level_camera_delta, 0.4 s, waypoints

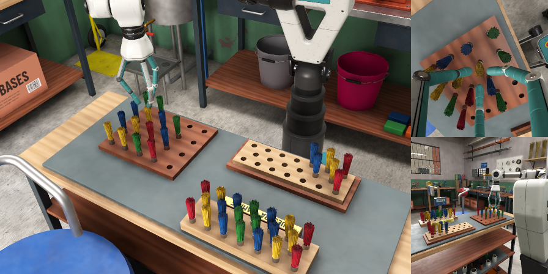R -210 687 1019, 0 100 0, 100 0 -4, 29, tips 0 -21 199, 18 11 199, -18 11 199. Base. Camera 1659, -4 63 77, 100 6 0

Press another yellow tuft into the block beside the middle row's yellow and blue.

R499507500500500500501t500500500i500500500m500499500 B500500500
